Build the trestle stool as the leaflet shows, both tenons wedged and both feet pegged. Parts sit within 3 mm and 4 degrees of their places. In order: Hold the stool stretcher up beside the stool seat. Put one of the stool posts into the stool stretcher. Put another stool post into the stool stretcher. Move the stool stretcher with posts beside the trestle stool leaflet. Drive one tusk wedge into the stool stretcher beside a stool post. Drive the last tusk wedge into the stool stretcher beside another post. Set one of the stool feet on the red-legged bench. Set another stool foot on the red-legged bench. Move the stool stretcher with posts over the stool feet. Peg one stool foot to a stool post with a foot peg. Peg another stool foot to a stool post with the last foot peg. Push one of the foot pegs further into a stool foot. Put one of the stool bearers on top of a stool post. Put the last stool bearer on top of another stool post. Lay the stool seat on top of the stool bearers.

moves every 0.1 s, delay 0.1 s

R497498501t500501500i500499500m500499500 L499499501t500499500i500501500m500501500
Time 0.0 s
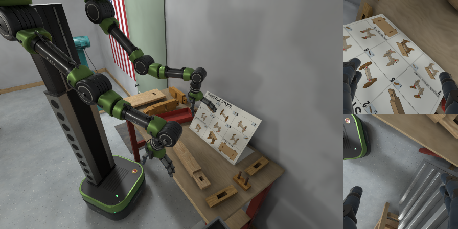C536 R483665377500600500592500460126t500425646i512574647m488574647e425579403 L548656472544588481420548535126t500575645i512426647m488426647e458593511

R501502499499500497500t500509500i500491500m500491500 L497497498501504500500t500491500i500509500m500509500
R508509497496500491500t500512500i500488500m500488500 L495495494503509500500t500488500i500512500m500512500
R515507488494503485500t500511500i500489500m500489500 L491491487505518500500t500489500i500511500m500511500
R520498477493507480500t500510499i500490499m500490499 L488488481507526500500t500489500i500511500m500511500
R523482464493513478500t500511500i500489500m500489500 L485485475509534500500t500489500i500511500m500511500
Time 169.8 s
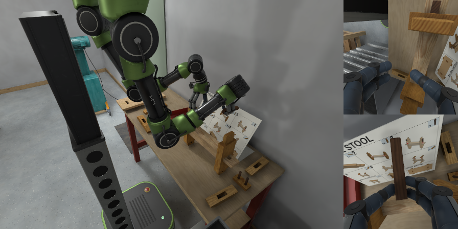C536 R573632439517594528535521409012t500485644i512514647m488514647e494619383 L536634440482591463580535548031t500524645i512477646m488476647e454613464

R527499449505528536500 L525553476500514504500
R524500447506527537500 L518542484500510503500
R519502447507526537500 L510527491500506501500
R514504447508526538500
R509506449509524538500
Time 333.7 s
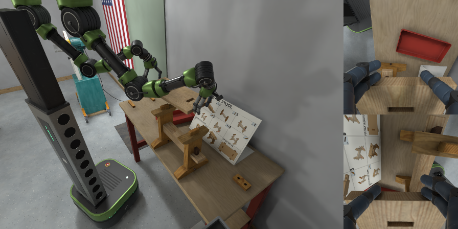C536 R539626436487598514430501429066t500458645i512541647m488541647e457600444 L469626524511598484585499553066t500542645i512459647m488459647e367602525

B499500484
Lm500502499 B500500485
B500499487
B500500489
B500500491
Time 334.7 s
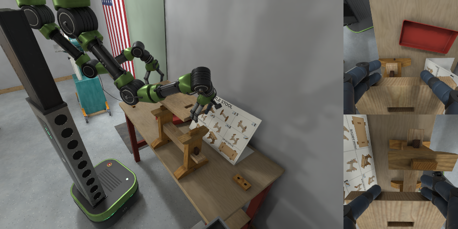C536 R535626421488598515425501434066t500458645i512541647m488541647e454600435 L473626513510598483589499546066t500542645i512459647m488459646e370602523

B500500488
Lm500502500 B500499489
Rt500500501 B500500492
hold
hold
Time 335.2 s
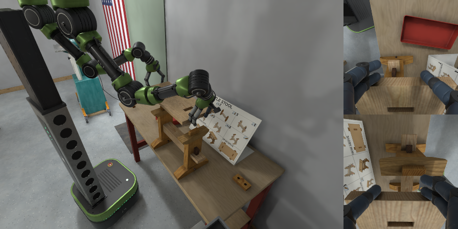C536 R533626414489598516422501437066t500458645i512541647m488541647e453600431 L474626508509598483590499543066t500542645i512459647m488459646e372602522

hold
hold
hold
hold
R499499495t500500499 L503496485
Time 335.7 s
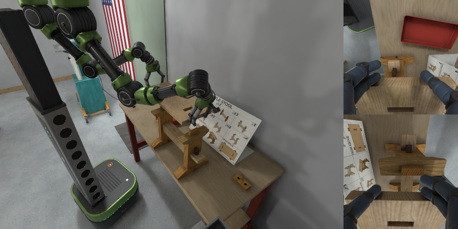C536 R533626414489598516422501437066t500458646i512541647m488541647e452600431 L474626509509598482590500543066t500542645i512459647m488459646e372602522

R501499487501499501500 L505496476
R505500476m500495500 L507497464499499498500t500502501
R508501467 L509498455
R510501461501498500500 L510499447500499498500
R510502458 L511499445500499498500
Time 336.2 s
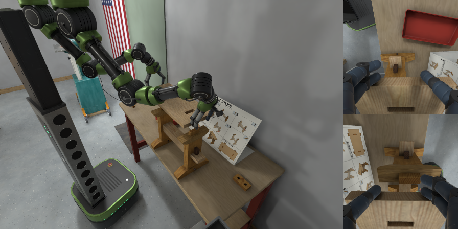C536 R536626405488598516423501437066t500458645i512541647m488541647e456595425 L476627500509598483590499544066t500542646i512459647m488459647e374600517

R508507465 L509504452
R504512475m500496500 L507509463499499499500
R501516488 L504513476
R498517497 L502514486t500501499
R496513502 L501510491
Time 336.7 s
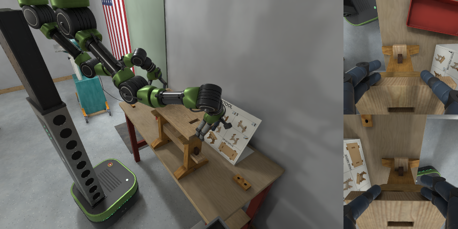C536 R539631393488598516424501436066t500458645i512541647m488541647e459588420 L478631486510598484589499545066t500542646i512459647m488459647e375597512

hold
Rm500496500
Rt500500501
hold
hold
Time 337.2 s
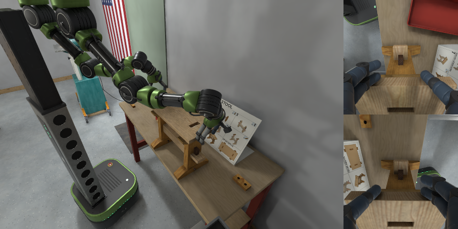C536 R539634392489598515424501435066t500458645i512541647m488541647e459589419 L478634486509598484589499545066t500542645i512459647m488459647e375597512

hold
R495503505 L500500495
R495508506 L499504495
R495510506502499501500m500497500 L499507495
R495510505t500500499 L500506495
R496508505 L500505494t500502501
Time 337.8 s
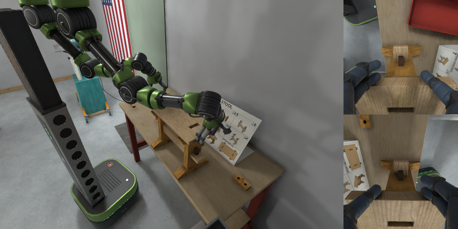C536 R539636392489598516424502435066t500458646i512541647m488541647e459589420 L478636486509598484589499545066t500542645i512459647m488459647e374598512

R496507504501500501500 L501504494
hold
R495502505 Lt500501500
Rm500497499
hold
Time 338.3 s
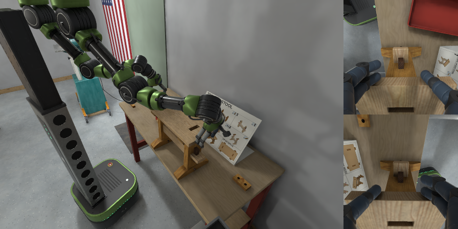C536 R539638392488598516424502435066t500458645i512541647m488541647e459589420 L477639486510598484589499545066t500542646i512459647m488459647e374599512

hold
R495504504 L501499494
R495508504m500496500 L501502494
R495511504 L501505494
R496511504t500500501 L501506494
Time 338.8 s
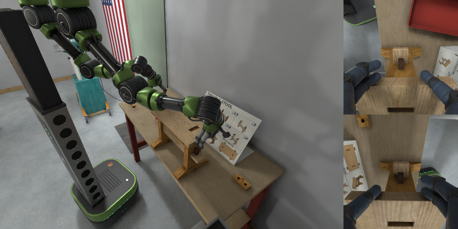C536 R539641392489598516424502435066t500458645i512541647m488541646e459589420 L477641486510598484589499545066t500542646i512459647m488459647e374599512

R496508504
hold
hold
Lm500502501
hold
hold
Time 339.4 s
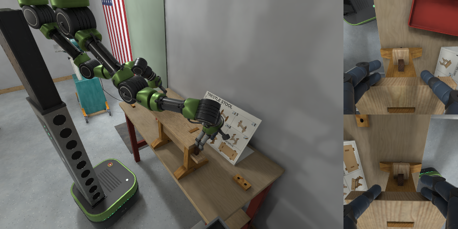C536 R539642392489598516424502435066t500458646i512541647m488541646e459589420 L477642486510598484589499545066t500542646i512459647m488459647e374599512

R498501500 L498498500t500501499m500502500
R502499496500500501500t500499499 L495497505500500500500
R506494490 L490488513
R510485485 L484478519
R513474480499500499500m500501500 L474467518t500499501m500499500
R512464476t500501500m500503500 L465459511
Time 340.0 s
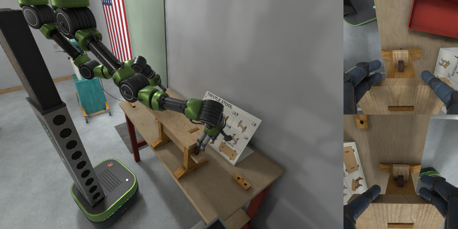C536 R541641390488598516424501435065t500457645i512541647m488538646e461585418 L476640489510598483589499545066t500543645i512459647m488461647e372601514

R503457467 L454456499
R491454459 L447457488
R483455455 L450464483
R480459456 L458473484
R482466464 L473483490
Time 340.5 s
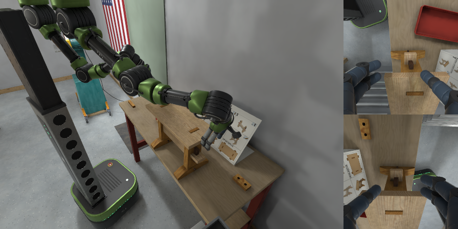C536 R541625375489598516424502435066t500458645i512541647m488540646e464572407 L458623489511598483589498545066t500542646i512459647m488460647e362608514

R486474473499500500500
R491483484
L497499500
R497496498500500500500
hold
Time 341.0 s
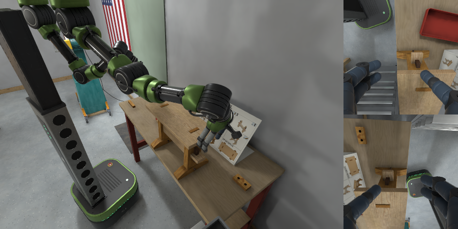C536 R537617367489598515424501435066t500458645i512541647m488541646e463568403 L453620487510598484589499545066t500542646i512459647m488460647e361608514

R497498500
hold
hold
hold
hold
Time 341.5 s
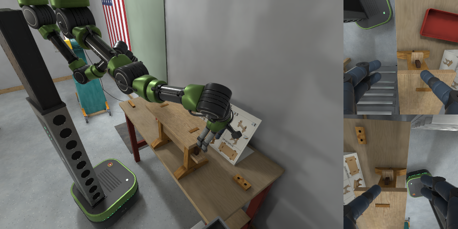C536 R537617366489598515424501435066t500458645i512541647m488541646e463568403 L453620487510598484589499545066t500542646i512459647m488460647e361608514

hold
hold
hold
hold
hold
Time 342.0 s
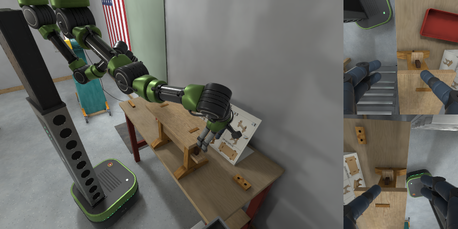C536 R537617367489598515424501435066t500458645i512541647m488541646e463568403 L453620487510598484589499545066t500542646i512459647m488460647e361608514

hold
hold
hold
hold
hold
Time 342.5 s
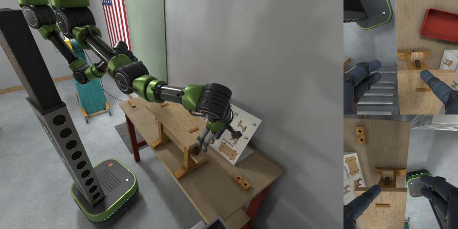C536 R537617367489598515424501435066t500458645i512541647m488541646e463568403 L453620487510598484589499545066t500542646i512459647m488460647e361608514

done
